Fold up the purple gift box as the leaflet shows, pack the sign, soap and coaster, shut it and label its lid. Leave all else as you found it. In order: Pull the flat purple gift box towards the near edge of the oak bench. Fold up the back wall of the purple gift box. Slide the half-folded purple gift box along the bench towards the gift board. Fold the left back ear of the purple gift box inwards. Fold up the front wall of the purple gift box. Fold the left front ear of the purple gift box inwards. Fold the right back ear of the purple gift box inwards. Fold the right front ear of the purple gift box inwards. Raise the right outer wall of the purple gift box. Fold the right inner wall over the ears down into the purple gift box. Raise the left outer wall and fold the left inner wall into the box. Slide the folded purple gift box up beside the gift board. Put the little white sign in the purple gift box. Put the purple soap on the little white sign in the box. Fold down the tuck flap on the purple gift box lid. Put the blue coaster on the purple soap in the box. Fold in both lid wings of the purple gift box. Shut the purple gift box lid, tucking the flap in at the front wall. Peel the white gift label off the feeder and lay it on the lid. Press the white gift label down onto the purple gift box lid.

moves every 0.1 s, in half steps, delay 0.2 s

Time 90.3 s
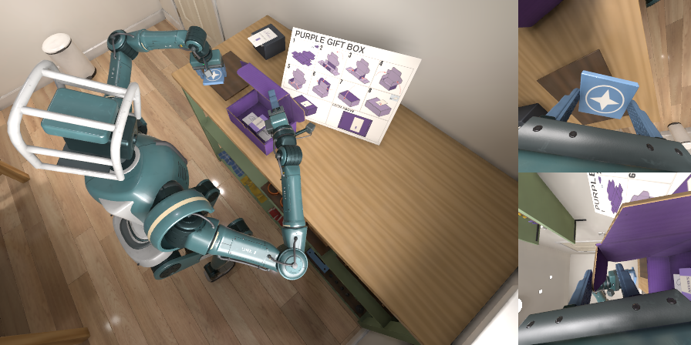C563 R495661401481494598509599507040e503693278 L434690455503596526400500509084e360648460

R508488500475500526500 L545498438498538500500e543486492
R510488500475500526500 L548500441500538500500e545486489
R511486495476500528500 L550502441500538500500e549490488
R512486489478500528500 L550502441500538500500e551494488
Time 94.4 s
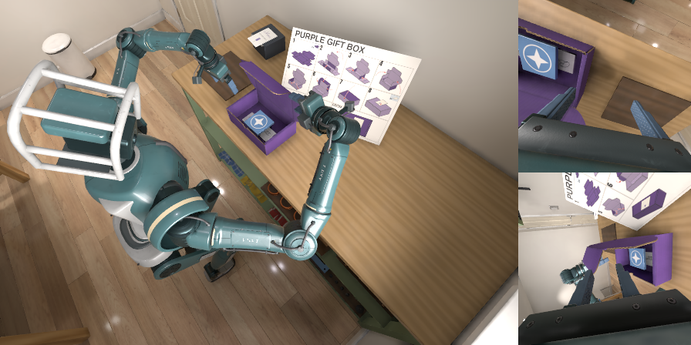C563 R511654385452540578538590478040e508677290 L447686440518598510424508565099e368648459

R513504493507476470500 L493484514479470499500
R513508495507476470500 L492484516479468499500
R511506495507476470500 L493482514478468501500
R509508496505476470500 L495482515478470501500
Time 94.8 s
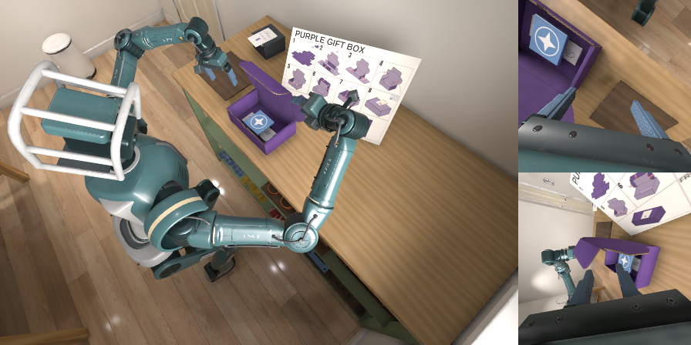C563 R514655383448548571563578493040e509674295 L445682444518598497411518541099e364649460

R510508498507476468500 L497482515479470499500
R510510498507476470500 L497484513479468499500
R510510500507478470500 L499486513479468499500
R508510500507478470500 L503486512479468499500e487496499
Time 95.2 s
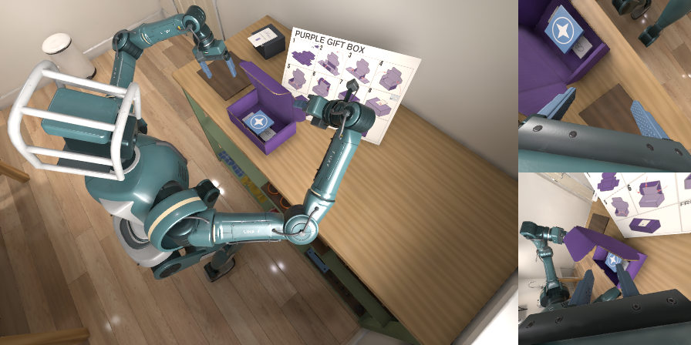C563 R516657382449557564579561509040e509671299 L444678447521597485404523516099e362650461

R508512500507476470500 L505484513479468499460
R509512502507476470500 L510482514479470499460
R509512504507476470500 L514482515477470499460
R507512504505476470500 L520482514477470499460
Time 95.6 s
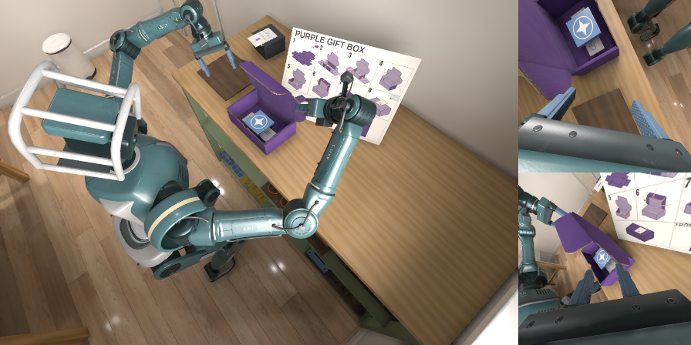C563 R518659382451564560587544524040e509669302 L445675449525594477403524493093e361649460

R507512504505476470500 L526482512479468499460
R507514504507476470500 L532484513479468499500
R509514502507476470500 L534484512479468499500
R509514502507476470500 L535486510479470499500
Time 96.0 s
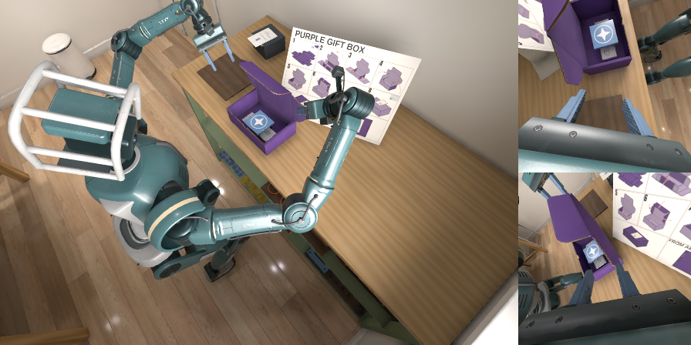C563 R520662383458572554588519543040e509668305 L451671452533588467409520464053e363650460

R507512504507476470500 L535484510479470499500
R507514504507476470500 L536486512479468499500
R507512504508478471500 L531486511481470498500
R505508503504488483500 L520492506487482499500
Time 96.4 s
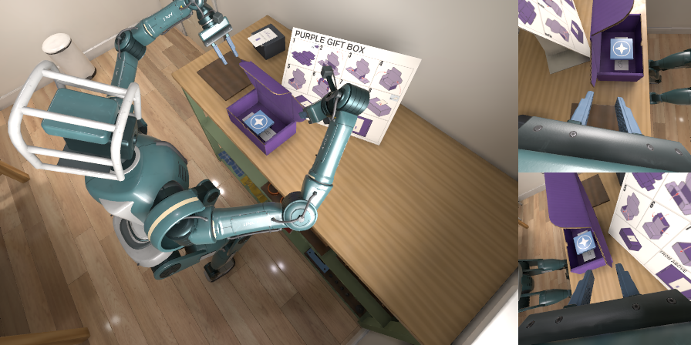C563 R521665384465579551581497559040e509667306 L458668455542583462420513441040e367650460

R500502502501496494500 L509496502
R500500500
hold
R499504502 L501504498
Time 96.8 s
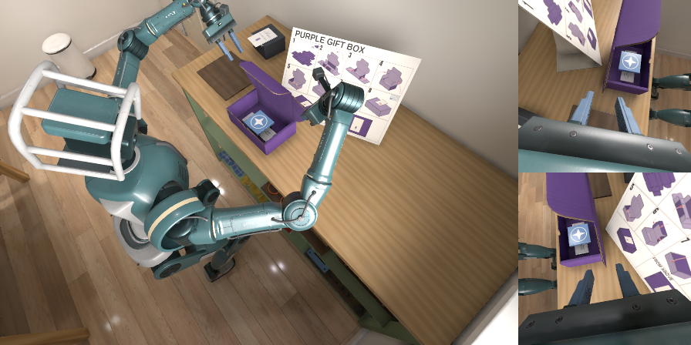C563 R522666384469580551577490563040e509667306 L461667455545580461425510434040e368650460

R491522514500498500500 L512522489
R482544527 L525544477
R477554534499498502500 L532556472499502502500
R479550532499496502460 L530552472499502502460
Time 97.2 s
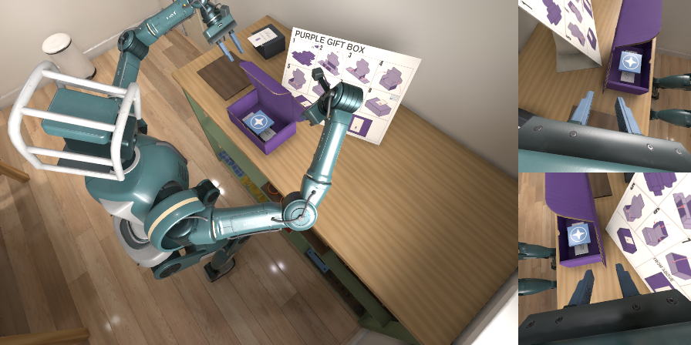C563 R521669386469580550576490564040e509670306 L463670454545580461425510435040e369651460

R487532522 L518532481e510506500
R494514510 L506512492e502498500
L501502498
R498502500500504500500 L500502500500498498500
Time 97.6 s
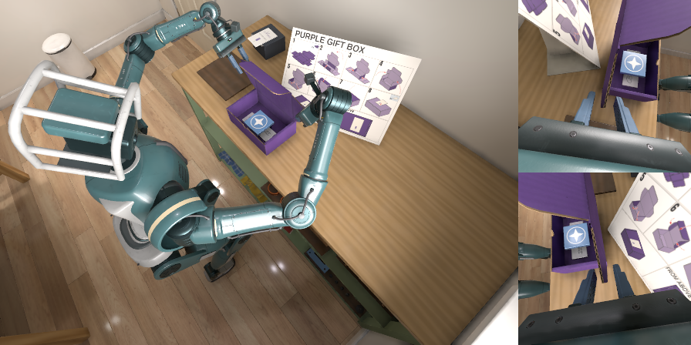C563 R517678392467581549575491565017e508674308 L468679449544581460424509435021e372653460

R495504495502516500500 L497502495500486498500
R490504492504530499500 L491502490499472496500
R486504491504536499500 L488502486499464494500
R486504491506538501500 L488502486499462494500
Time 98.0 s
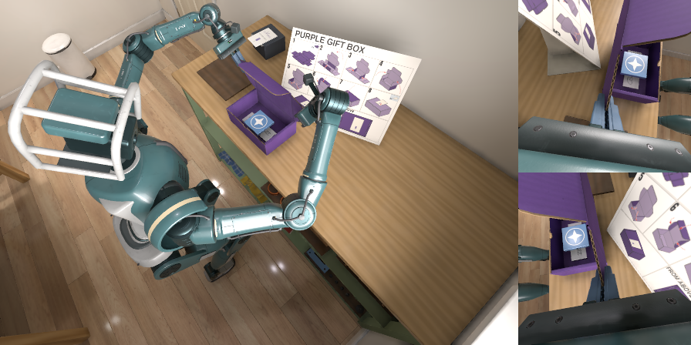C563 R516678392471580553580490559002e509676304 L467679448547580463429510430002e367653461

R484504492506536501500 L490502486499464494500
R484504494506536501500 L490502486499464494500
R482504494506536501500 L492502485499464494500
R482504494506536501500 L492502485499464494500
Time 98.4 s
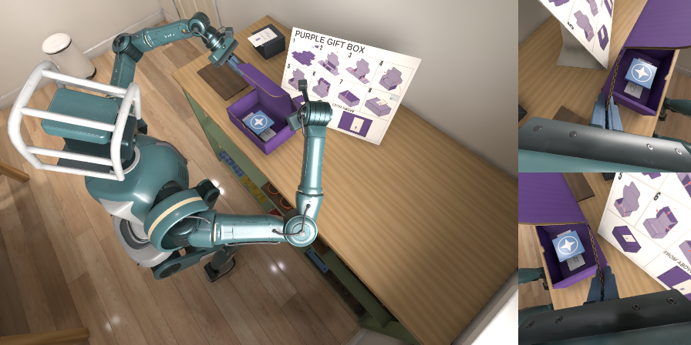C563 R513679390487578562593488535002e508678294 L465679446559577478451512414002e358653461

R483504496507536502500 L494504485497464495500e482480494
R483504498507536502500 L496504484497464495500e488480495
R484504500507536502500 L496504484497464495500
R482504500506536501500 L498502482497464495500
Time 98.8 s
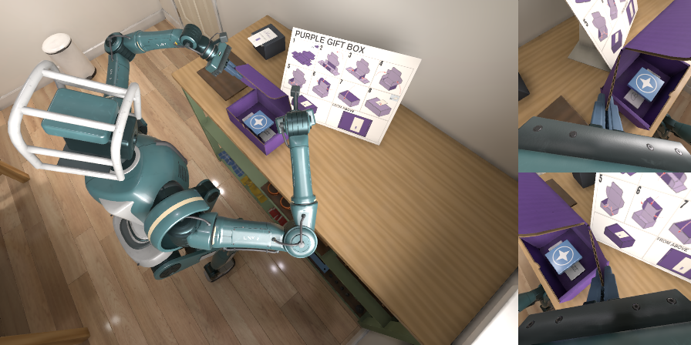C563 R509679389507574567599487504002e508679289 L463680442568574496479513403002e353650460

R482504502507536502500 L498504482497464495500
R482504502507536502500 L500504484497464495500
R482504504508536500500 L502504483497464495500
R482504504508534500500 L502504483497464495500
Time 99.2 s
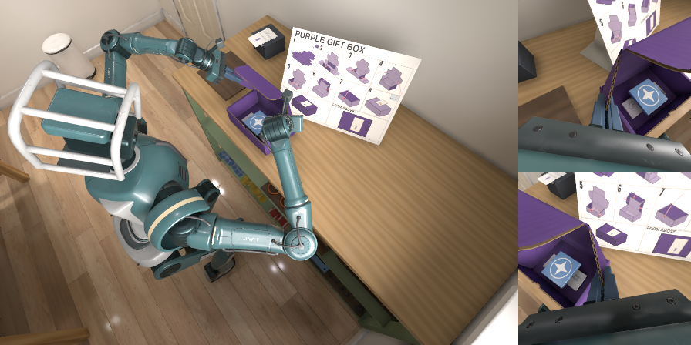C563 R506680389525571566596489476002e508679290 L462681439570570513507512401002e354647460

R483502506509534502500 L502504483497464495500e535474492
R483502508509534502500 L505504485497466495500
R483502508509536502500 L506504484496466493500
R484502510511534502500 L507504486496466493500
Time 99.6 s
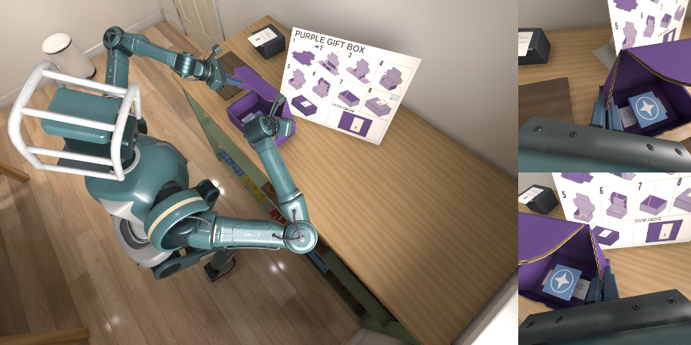C563 R503681389541567562586492450002e508679296 L463681435568566530533508406002e361643458

R484500510511534502500 L506502484496466493500
R484500512511534502500e498486550 L509502486494466493500
R484502512511534502500e497474548 L509504486494464493500
R486504512510530500500e496472542 L507506486496468493500
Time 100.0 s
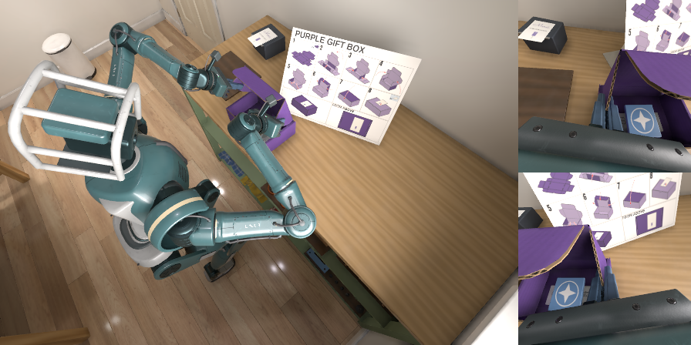C563 R500681390554564554572497431002e508678307 L464682433564563544554503416002e372639456

R484516502513518493500e498480517 L498518484504480489500
R480530493513506487500e502484491 L490532482509494487500
R479544489513498485500e504494481 L484546483513500487500e515510503
R481550490508496490524e503498485 L486550485510502491500e525518500
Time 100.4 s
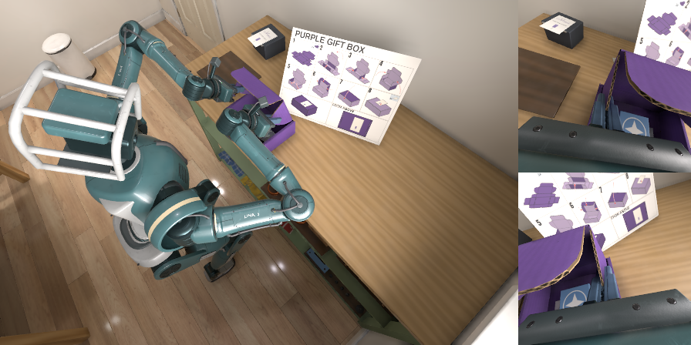C563 R497684391568555549557503418002e508673310 L463684430561555557570497428002e381639453

R486540493501496496500e504496489 L493540489504502499500
R493520498e500486498 L499524496
hold
L502512500498500507500
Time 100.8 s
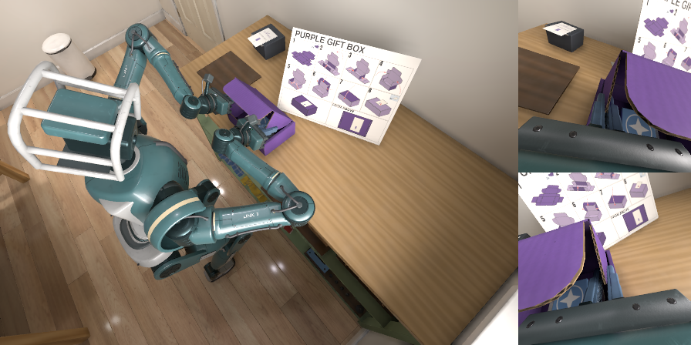C563 R494690389570548553559503419023e508672308 L461689428566546560569496427003e384641453

hold
hold
hold
hold
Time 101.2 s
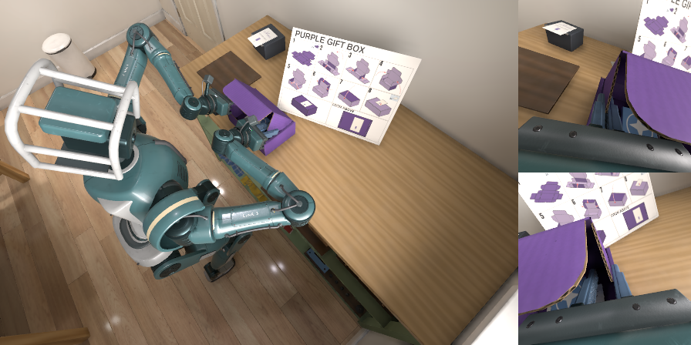C563 R494690389570549553559503419026e508671308 L461689427566546559569495428002e384641453

hold
R502500500
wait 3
R479500482497498505500e503478495
R460500462495496512500e503454485 Le504500499
R463500449493492520500e504450456 L500512502
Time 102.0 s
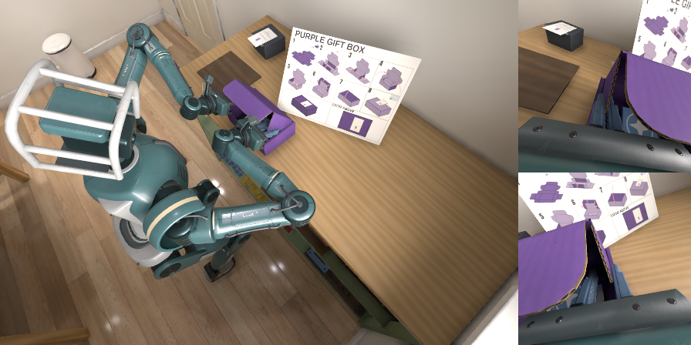C563 R491690387568551553560503420026e508670308 L461690427566547559569496427002e384640453

R483502445489488529500
R519498444486484534500
R547492448484484537474
R549482466486486534500
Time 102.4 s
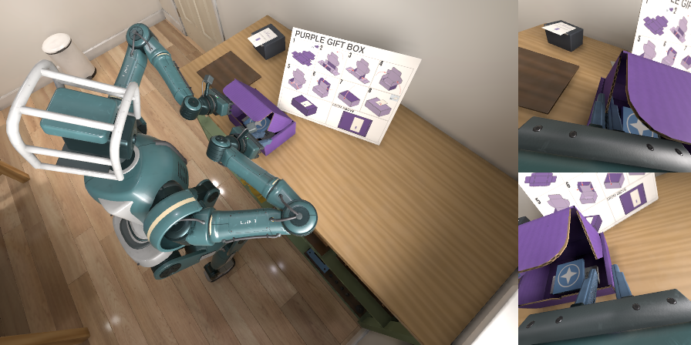C563 R490690375550568554566510425026e509664292 L461690427566546559568496427002e384641453

R538470487487486532500
R529462499487486532500
R527462500487486532500
R521462503487486530500
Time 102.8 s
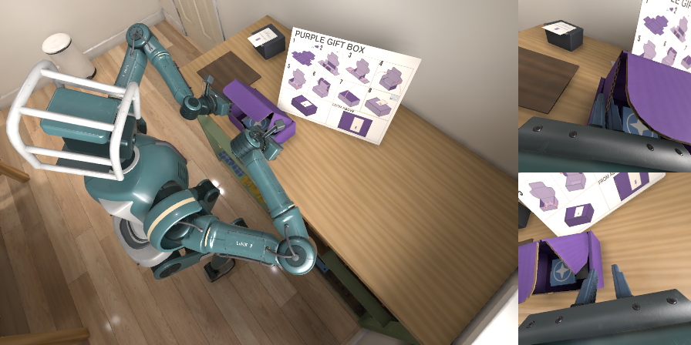C563 R498683372526582551570520431017e506663278 L461690427566546559568496427002e384641453

R516460506487486530500
R508456508487486530500
R502456510489488529500
R501456512489488531500
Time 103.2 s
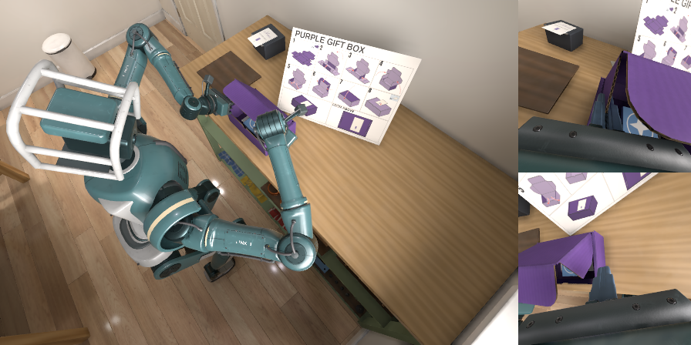C563 R500675373505589545571529436000e507660282 L461690427566546559568496427002e384641453

R499456513487486532500
R499456513487486530500
R497458513489486529500
R492464518489488529500
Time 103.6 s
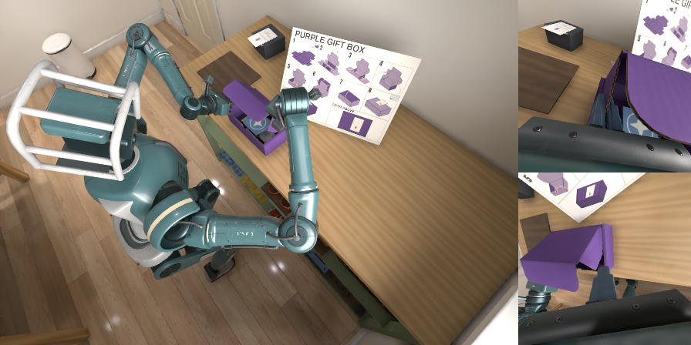C563 R500664375477591536569541441000e508656293 L461690427566546559568496427002e384641453

R486470526488488528500e495474555
R466478547492492516500e490466554
R448488566
R438498577
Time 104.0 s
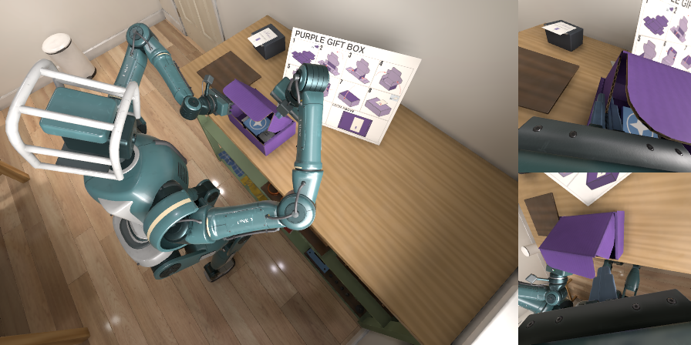C563 R496658381460588528567548443000e507650305 L461690427566547559569496427002e384640453

R440508574
R450526559
R465540543
R483538523
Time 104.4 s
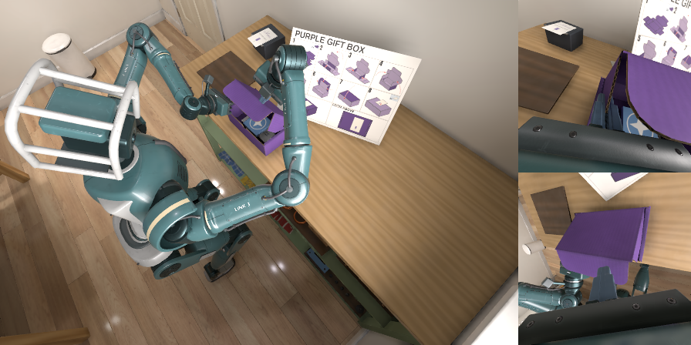C563 R484660396461588527567548443000e504649316 L461690427566546559568496427002e384640453

R494526508 L500512502498500507524
R500514500
L500508500
L498502499
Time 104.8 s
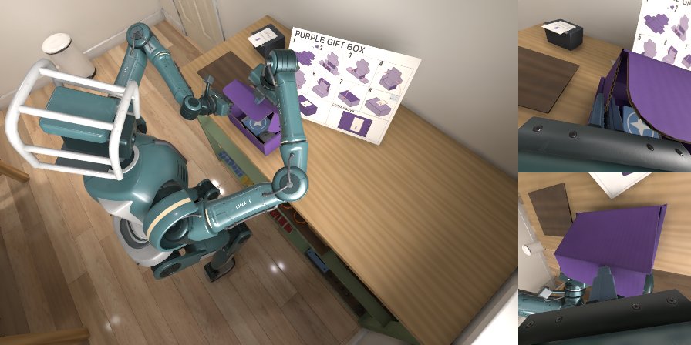C563 R481665399461588528567548443000e504651318 L461691427565548559568496427014e384641453

L492500494
L474500479497500505500
R502506500 L455500466492502510500
R492516492 L446500472484502520500
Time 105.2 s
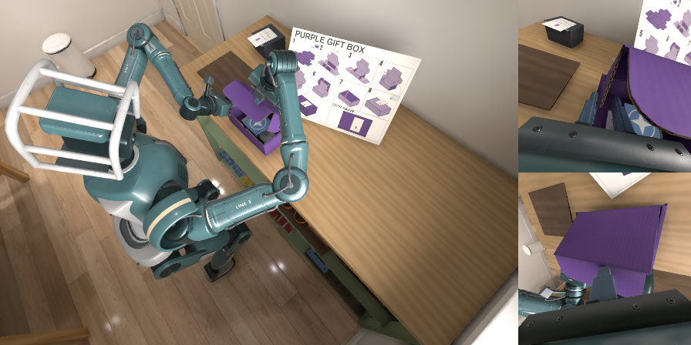C563 R481665399460588528567548443000e504651318 L457691424564551558568497427026e384640453

R482528484 L445500493480504527500
R476540477500500500500 L449498527476506530500
R474548475 L451488551476506530474e386508523
R478546478 L451458536484502520500e403492509
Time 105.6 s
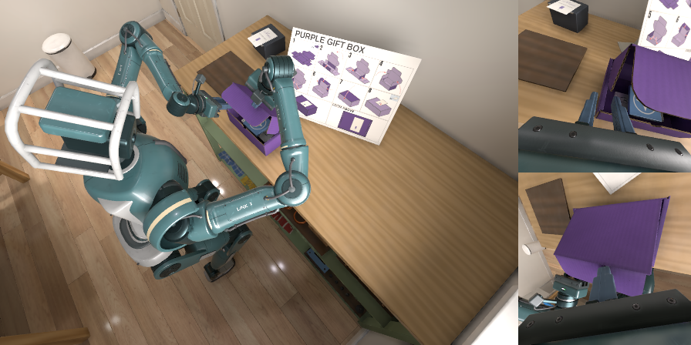C563 R477669396460587528566548443000e506654314 L447691424555568549566499425026e372640456

R486532485 L455426502492500510500e437472493
R499496496 L473410480497500505500e473460482
R510462508 L497406472497500505500e503452477
R523450527 L521412460497500505500e534446471
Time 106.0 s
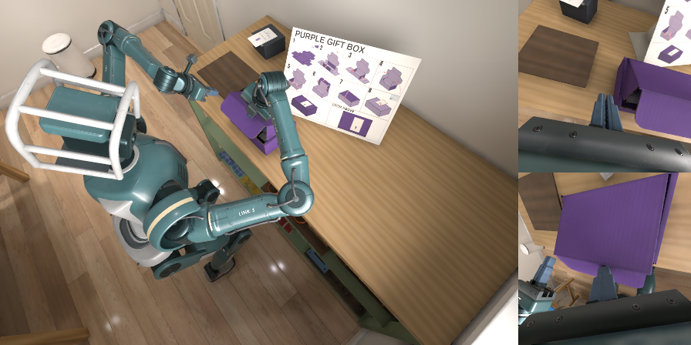C563 R475673393461588528566548443000e507657311 L438675426549577542565500424000e357636456

R533458543 L537422450497500505500e556444466
R540466554 L553448438e577448459
R537470553 L563476429497500503500e588456454
R524480533 L570492422497502503500e592462447
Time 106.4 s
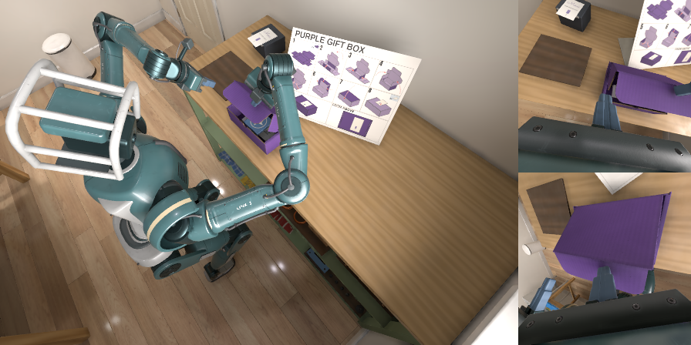C563 R482664402460587528566548443000e504651320 L447661414546579540565500424000e368624449

L570498422497502503500
L567504420
L562508425
L540506453500500500500
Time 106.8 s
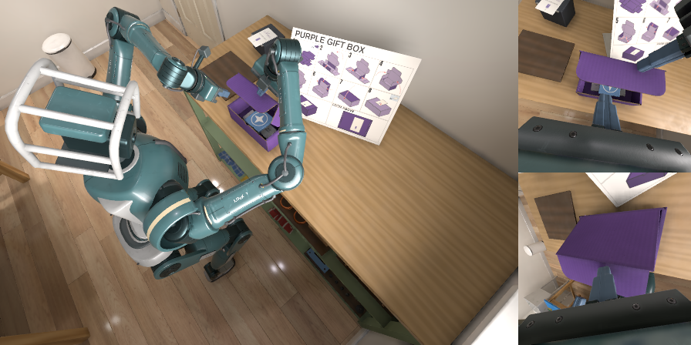C563 R484662405460588528567548443000e502649324 L460661399545581538565500424000e388618437

hold
R499500502
hold
R500498502
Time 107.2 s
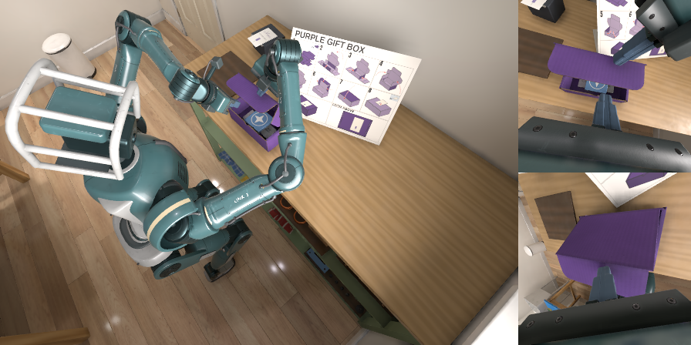C563 R484662405460588528567548443000e502649324 L465661393544581538565500424000e394617432

R506488509
R513480520 L500500502
R524496540 L509498512
R533522554 L518496524498500500500
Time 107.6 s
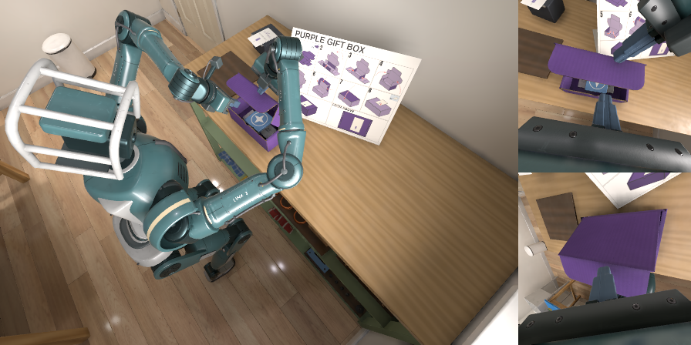C563 R486660408460587528567548443000e500647327 L465661394545581538565500424000e394617432

R531546552 L522496532499498502500
R526560539 L522496532499498502500
R519568526500498500500 L522494530
R515568519 L521494528
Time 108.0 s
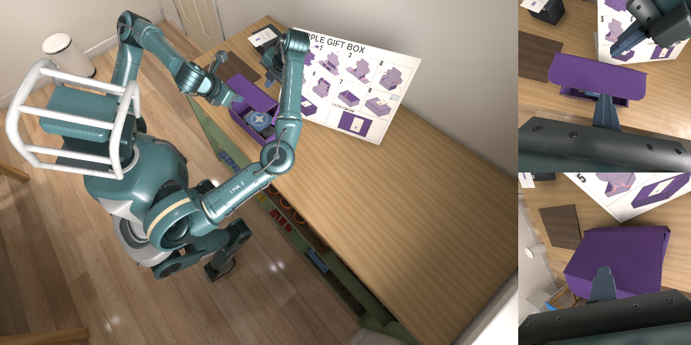C563 R491668417460587528566548443000e496650336 L469660399543582538565500424000e394619434

R509544510 L512496518
R503516503 L505498505500500500500
hold
hold
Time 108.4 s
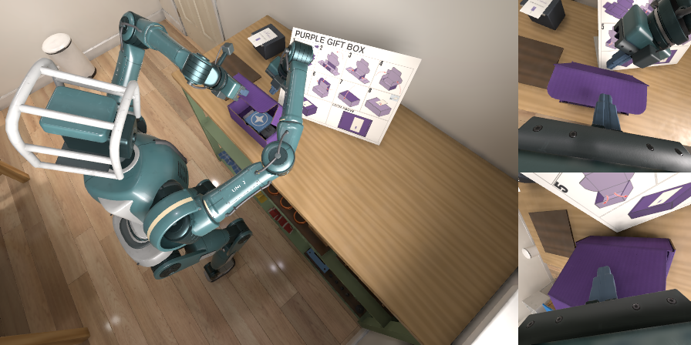C563 R493677420460587527567548443000e497654337 L472660403543582537565500424000e394620435

hold
hold
hold
R500498498
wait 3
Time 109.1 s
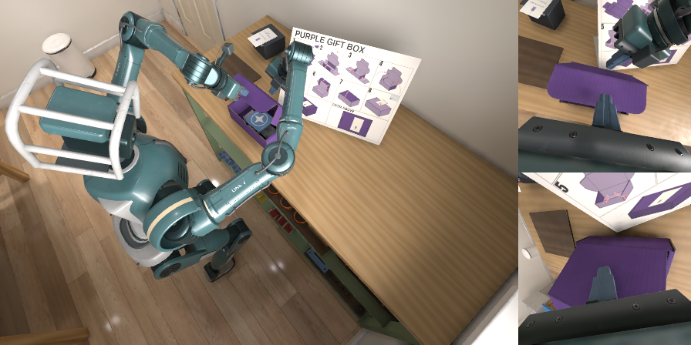C563 R493677419460587527567548443000e497654337 L472660403543582537565500424000e394620435

R491502496 L500514498
R482506492 L501528494
R482506492 L501538494501500498500
R490504494 L501542498505500495500
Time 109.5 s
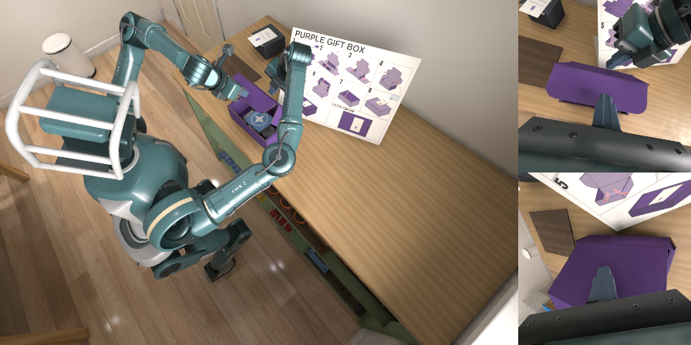C563 R491678419460588527567548443000e498655335 L472662402543582537565500424000e395621435

R495504495 L502542501505500495500
R497504497 L505538505507500494500
R495504497 L511534510506500492500e504504499
R495504497 L513532511506500490500
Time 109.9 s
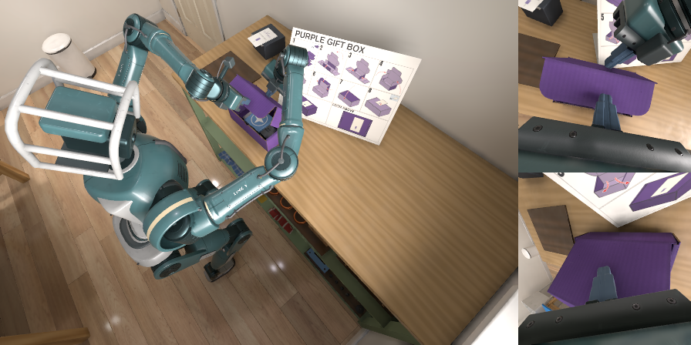C563 R490678418460588527567548443000e499655334 L472671402546579540565500424000e396623436

R495506497 L511524512506500492500
R495506495 L508516508505500495500
R495508495 L508512508505498495500
R493508496 L508510508505498495500
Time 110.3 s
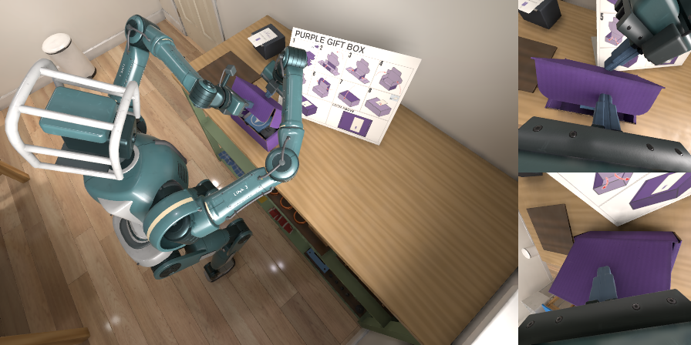C563 R489679417460587528567548443000e499656333 L474676404551574544565500424000e397624436

R490516492 L498520500505500495500
R485522487 L490532492505500495500
R482528486 L487538491505500495500
R485526487500498500500 L487542491503500495500
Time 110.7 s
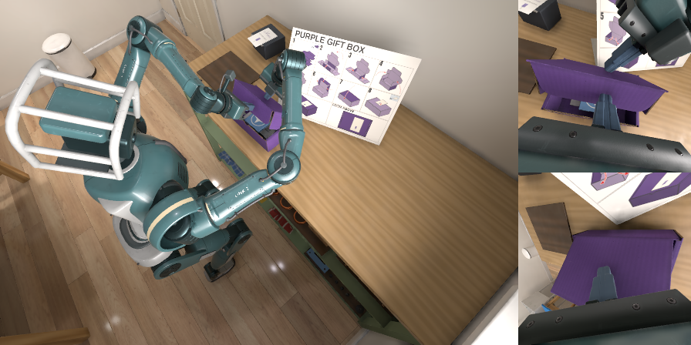C563 R487681415460588528567548443000e501657331 L473681403554570546565500424000e399624435

R487526491 L490536492503500495500
R490522492 L492526494503498497500
R492522494 L493522496
R493522496 L495520497
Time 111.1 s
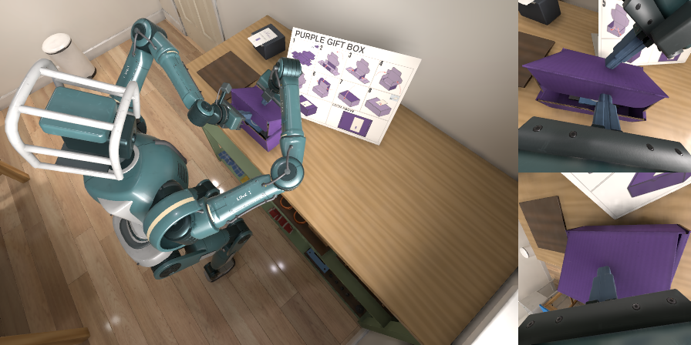C563 R485685414461588528567548444000e502660328 L470688400555568548566500425000e401626434

R495522497 L495520497
R495520497 L493518496502500500500
R498516499 L483508488
L471494480e497484488
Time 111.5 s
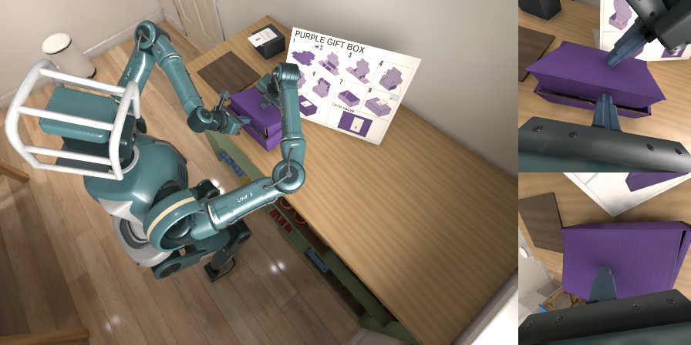C563 R484688413460588528567548444000e503662327 L468692399555568549566500425000e404628434

L453476485
L445464495
L462474503
L486490501
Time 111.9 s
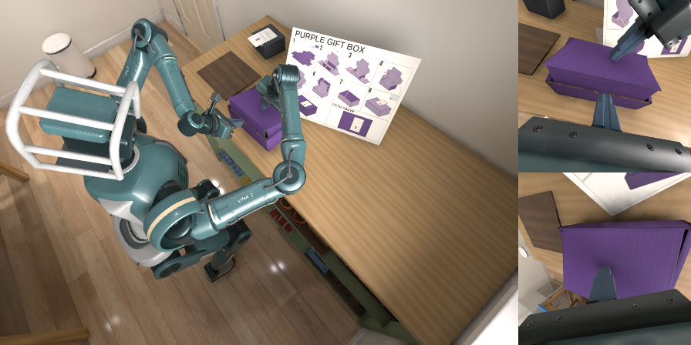C563 R484688413460588528567548444000e503662327 L459687396556567549566500424000e400623433

hold
hold
R503514497 L480486529509512504500
R505524495 L461472559518524508500
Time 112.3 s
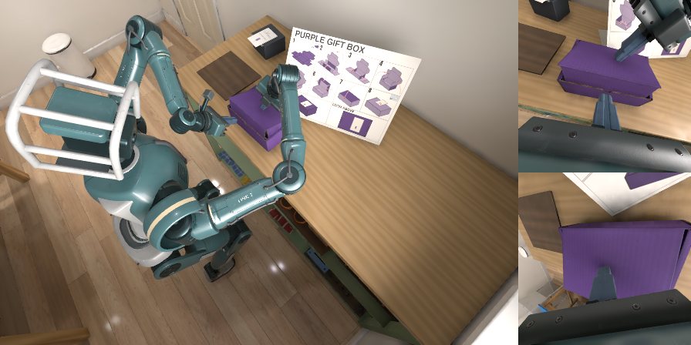C563 R484688413460588528567548444000e503662327 L458686397556567549566500425000e398623434

R505530497 L454468573523528509500e396496556
R503530497 L460474573525528508500e393504552
R504526499 L474478578525528508500e393520550
R504522501 L485484584525528508500e396534546
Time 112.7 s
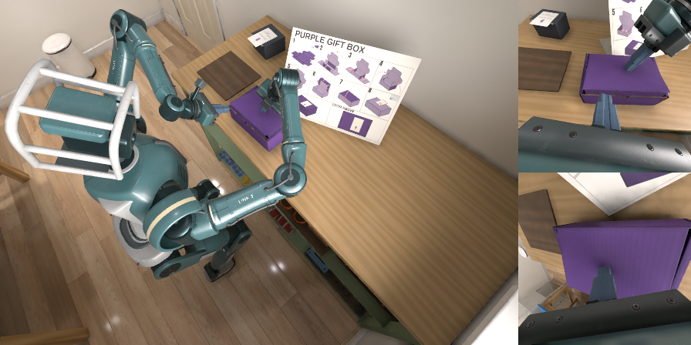C563 R484693412460587528567548444000e504664325 L450680410561563548550516415000e379622445

R504516501 L497490589525528510500
R504512501 L503492592525528510500
L505492591525528508500
L503494592525528508500
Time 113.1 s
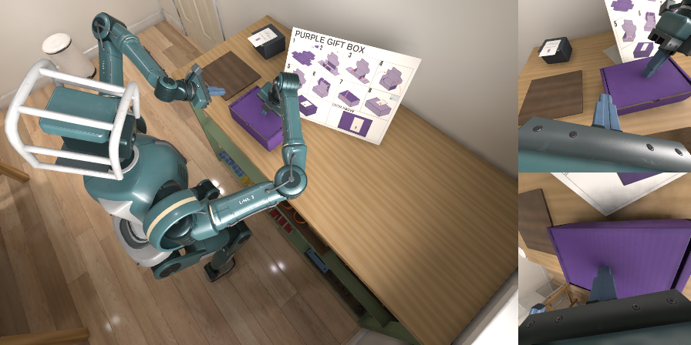C563 R484695412460587528567549444000e504666325 L448677429567559546530535411000e357631454

R504496499 L504494594525528510500
R504482499 L506496593525528510536e435540503
R513464495501502498500 L505498589525528508500e444534499
R522454489503504495500 L503498590527528508500
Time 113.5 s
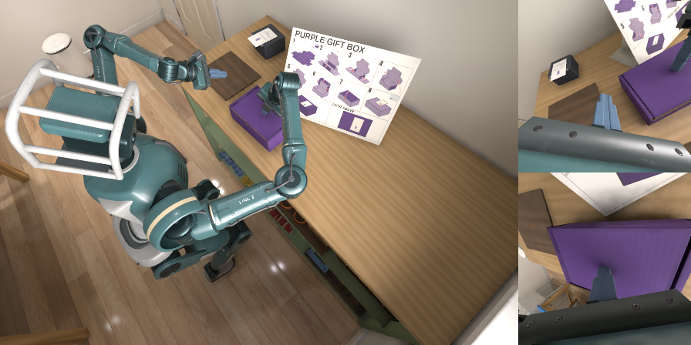C563 R485692412460588527567548444000e504665325 L449676451572556541507553416005e341642456

R536460479505506495500 L503502592527528508500
R545474473505506495500 L503506592525530510500
R550484469505504495500 L503510590525530510500
R550486469505504495500 L503512590527528508500
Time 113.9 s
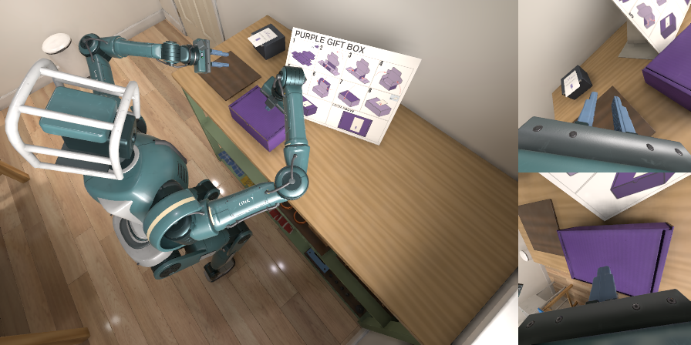C563 R492686408464588531567548443000e505661320 L450676468576554536488566426036e333649456

R552488469505504495500 L501512590527528508500
R549490472505504495500 L501510590525528508500
R531494482 L502512592525528510500
L503514590527528510500
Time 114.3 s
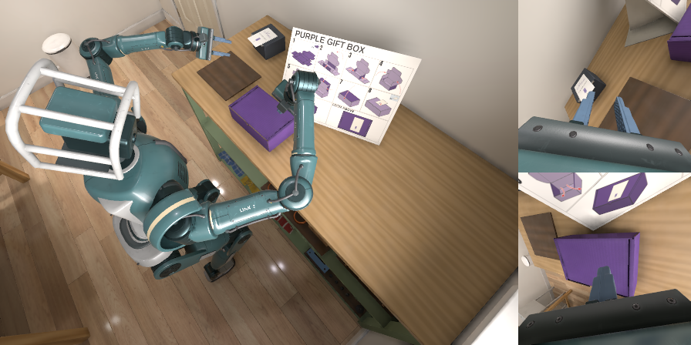C563 R502683401469588536567547443000e507661313 L450679487580553529470576443036e333652457

L505514589527530510500
L509518582525528508500
L529538563518518506500
L547554542509508502500
